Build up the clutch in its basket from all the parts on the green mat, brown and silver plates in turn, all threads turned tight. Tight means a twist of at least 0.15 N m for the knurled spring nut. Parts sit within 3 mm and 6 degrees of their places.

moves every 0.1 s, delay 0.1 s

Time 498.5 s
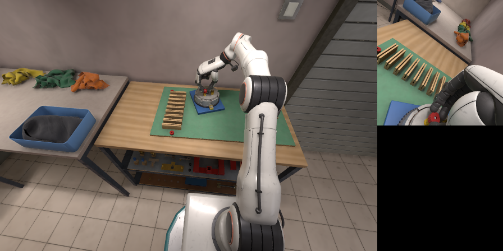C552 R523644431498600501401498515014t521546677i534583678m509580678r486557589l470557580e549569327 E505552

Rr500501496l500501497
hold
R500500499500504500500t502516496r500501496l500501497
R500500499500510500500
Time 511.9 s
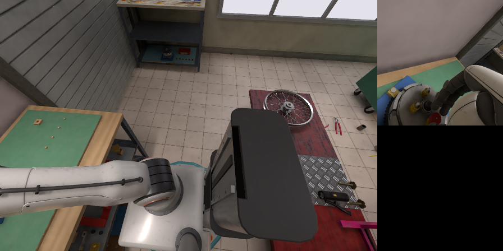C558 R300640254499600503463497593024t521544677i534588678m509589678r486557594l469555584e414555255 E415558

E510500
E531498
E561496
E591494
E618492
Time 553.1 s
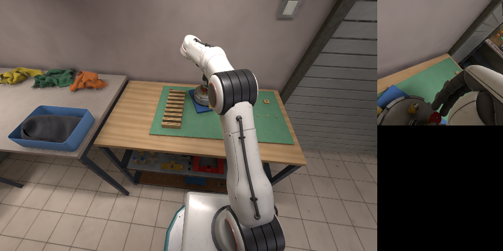C552 R534644434503600500597497525023t521544676i533589678m508588678r486558589l469556583e526562321 E505552

R502498499r500500503l501500501
Rr500500503
Rl500500501
Rt500501500
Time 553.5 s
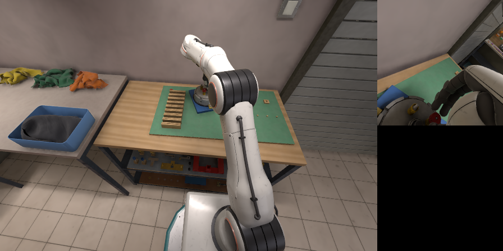C552 R534644434503600500597497525024t521544677i533589678m508588678r486557592l470555584e526562321 E505552

hold
R501497499
R501494499
R501491499t500501500r500500501
R500488499
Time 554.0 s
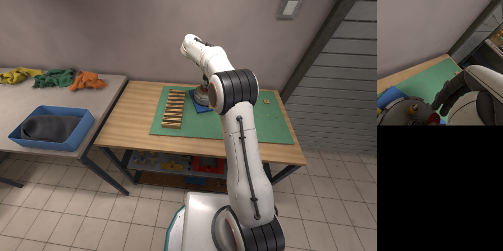C552 R534643434503600500597497525023t521544677i533589678m508588678r486557593l470555585e526562321 E505552

R500488499
R501489499
R501493499
hold
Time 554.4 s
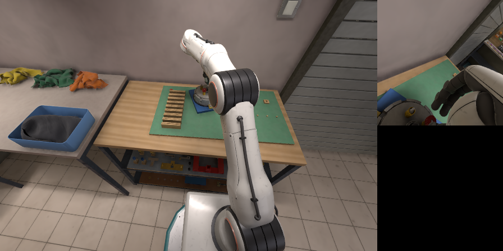C552 R534638434503600501597497525023t522545677i533589678m508588678r486557594l470555585e526561320 E505552

hold
hold
hold
B500504500
B501514500
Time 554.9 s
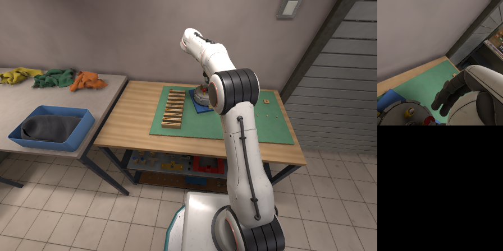C552 R534638434503600500597497525023t522545677i533589678m508588678r486557594l470555585e526561320 E505552

B502529500
B502542500
B502552500
B503556500
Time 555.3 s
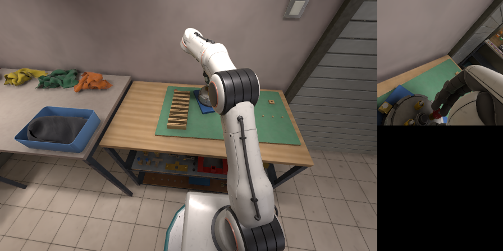C551 R530631440502600500597498525023t522545677i533589678m508588678r486557594l470555585e522554326 E505552

B503556500
B503551500
B502543499
B502530500
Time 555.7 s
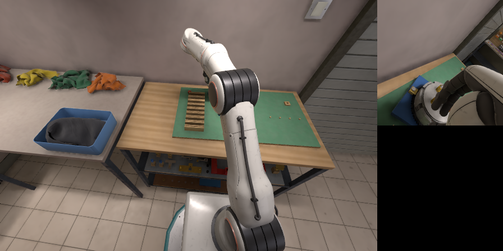C552 R532635438503600500597497525023t522545677i533589678m508588678r486557594l470555585e525559324 E505552

B501515500
hold
hold
hold
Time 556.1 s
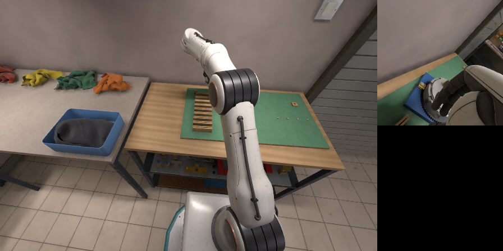C552 R531640432503600500597497524022t522545677i533589678m508588678r486557594l470555585e522563319 E505552

hold
hold
hold
R500499499
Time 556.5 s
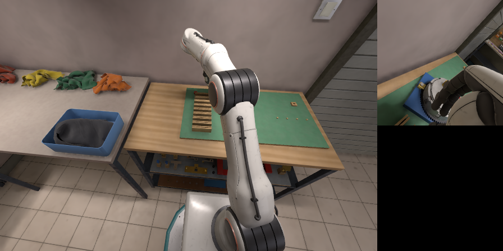C551 R537636442503600500597497524022t522545677i533589678m508588678r486557594l470555585e528559328 E505552

R497502503500498500500t500495500i500505500m500505500
R492505507500495500500
R485511513500490500500
R479515519501486500500
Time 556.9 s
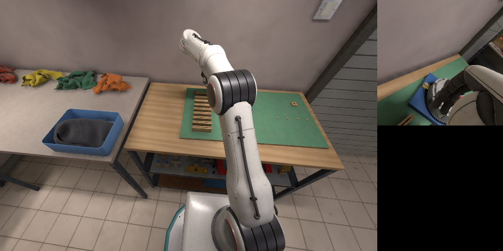C551 R534638444503600500595497530031t521540677i533593678m508593678r486557594l470555585e528561329 E505552

R473519525501484500500
R469521528501482501500
R470523527501482501500
R475522523502484501500
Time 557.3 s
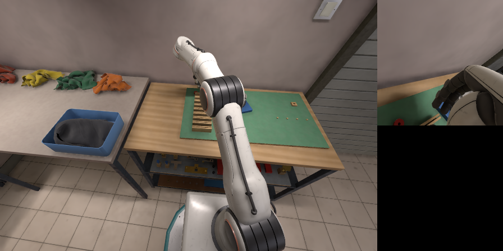C551 R520648457503600500583497556032t521540677i533594678m508593678r486557594l470555585e523570335 E505552

R481520517502488501500
R488516511502492501500
R494512505
R499507501
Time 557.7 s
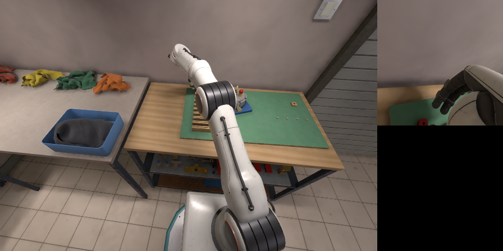C551 R514656462503600501575497566032t521540677i533594678m508593678r486557594l470555585e521575337 E505552

hold
hold
hold
R500501500500499500500
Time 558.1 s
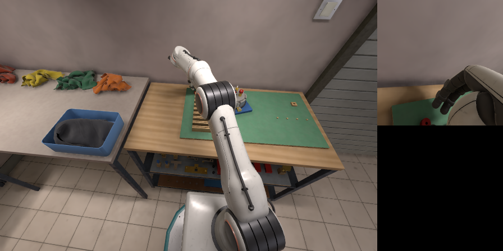C551 R514657462502600502575497566032t521540677i533594678m508593678r486557594l470555585e521575338 E505552

R500504500
R500508499
R500511499
R500514499
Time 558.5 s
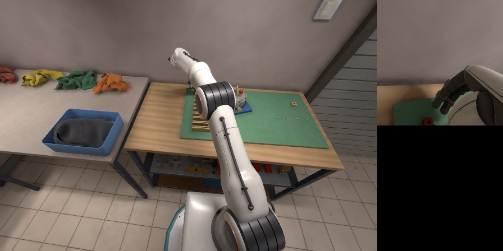C551 R514660463502600502575497566032t521540677i533594678m508593678r486557594l470555585e521576338 E505552

R500515499
R501513499
R501509499
R501505499
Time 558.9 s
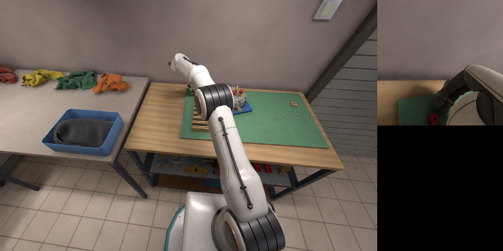C551 R514667463502600502575497566032t521540677i533594678m508593678r486557594l470555585e521578339 E505552

R501503499
hold
hold
Rt500506500i500493500m500494500
hold
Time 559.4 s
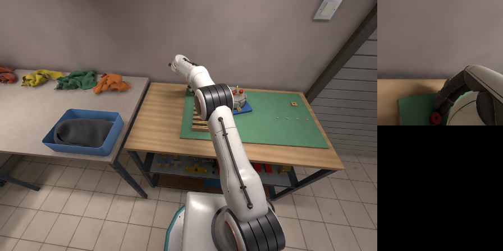C551 R513668463502600502575497566032t521540677i533593678m508593678r486557594l470555585e521578339 E505552

Rt500507500i500493500m500494500
Rt500507499i500493499m500494499
Rt500507499i500493499m500494499
Rt500507500i500494500m500495500
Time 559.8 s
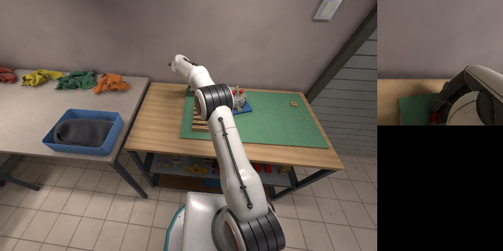C551 R513668463502600502575497566018t521544677i534583678m508584678r486557594l470555585e521578339 E505552

Rt500504499i500499500m501500500
Rt501509497i499498498m500498498r500500497l500500498
Rt501514495i499496497m500496497r500500496l501500496
Rt502514496i499494498m499495498r500500496l501501496
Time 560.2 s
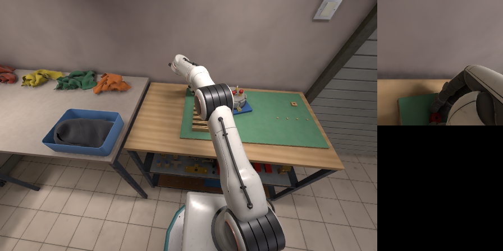C551 R513668463502600502575497566016t521546677i534583678m509583677r486557591l470556583e521578339 E505552

R501500499r500500496l501501496
Rt501513497m500495498r500500496l501501496
Rr499500496
Rr499501496l500501497
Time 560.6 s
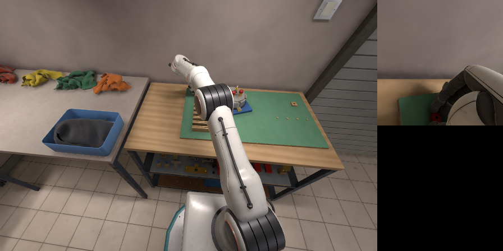C551 R513668463502600502575497566015t521546677i534582678m509583678r486557587l470557578e521578339 E505552

Rr500501496l500501497
R501499499
R501498499r500501497l500501497
R501495499
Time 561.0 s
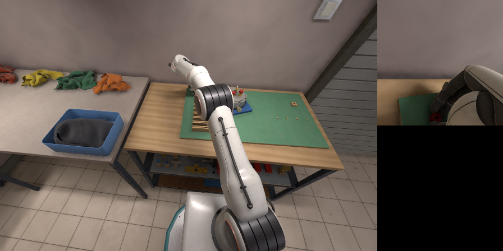C551 R513668463502600502575497566015t521546677i534582678m509583678r486558583l470558575e521578339 E505552

R501491499r499502498l500501498
R501489499
R501490499
R501493499m500494498r500502499
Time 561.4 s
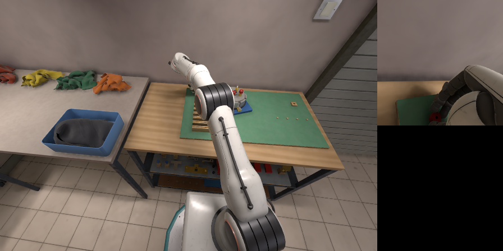C551 R514664463502600502575497566015t521547677i534583678m509583678r486560580l469559573e521577339 E505552

hold
hold
hold
R500495499
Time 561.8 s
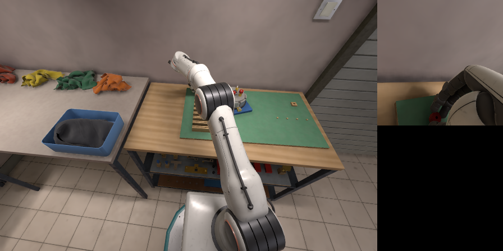C551 R514664463502600502575497566015t521547677i534583678m509584678r486561580l469559572e521577339 E505552

R501490499
R503484498500499500500
R506480497500498500500
R513478494500496500500
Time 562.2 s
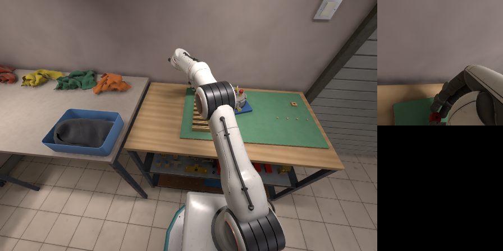C551 R514659462502600502574497567015t521547677i534583678m509584678r486561580l469559572e521575338 E505552

R520478492500493500500
R527479489500490500500
R532481487500488501500
R535482486500487501500
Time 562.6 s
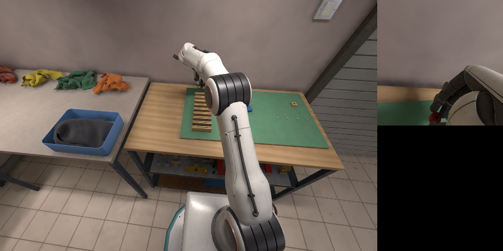C551 R525649458502600502563497577015t521547677i534583678m509584678r486561580l469559572e529561329 E505552

R536482486500487500500
R535481487500487500500
R533480487500488500500
R533479487500488500500t502512497i498493498m499494497
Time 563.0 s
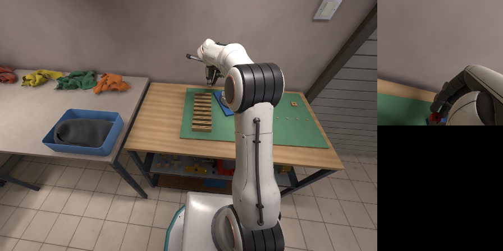C551 R540641453502600503547497588015t521547677i534583678m509584678r486561580l469559572e538550320 E505552

R532481487500488501500
R531486488500489501500
R531490488500489500500
R530496488500489500500
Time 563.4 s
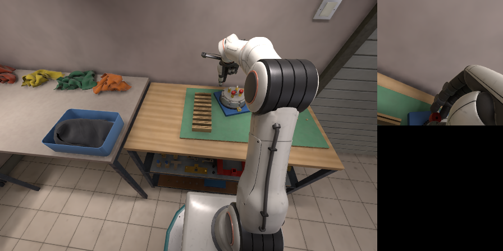C551 R554635448501600503530497595015t522546677i534582678m508583677r486561580l469559572e545545313 E505552

R529500489500489500500
R523502491500491500500
R517502493500494500500
R510502496500497500500
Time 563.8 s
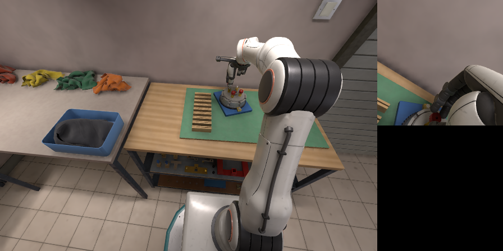C551 R564636444501600503517497599015t522546677i534582678m508583677r486561580l469559572e550543310 E505552

R504502497
R501502498
hold
hold
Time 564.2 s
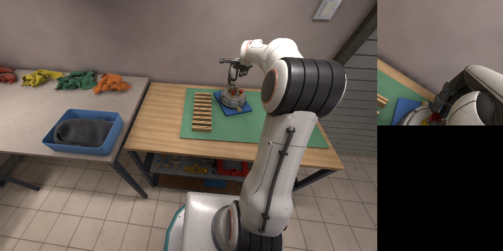C551 R565637444501600503516497599015t522546677i534582678m508583677r486561580l469559572e550543310 E505552

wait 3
R499499499
hold
hold
R500499499
hold
hold
R500500500500499500500
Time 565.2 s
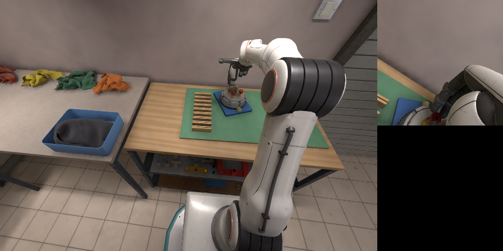C551 R565637444501600503516497599015t522546677i534582678m508583677r486561580l469559572e550543310 E505552

R500502501
R500504501
R500504501500500501500
R500503500
